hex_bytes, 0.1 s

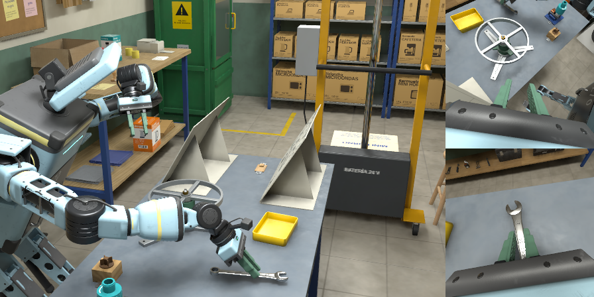R 85 817 1194, 63 77 -9, -14 0 -99, 17. L -287 578 1663, 20 82 -54, -94 0 -34, 34. Base. Camera 847, 0 36 93, 100 0 0

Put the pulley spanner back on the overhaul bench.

7D6801832800800800F03800800800800800800B12800800800
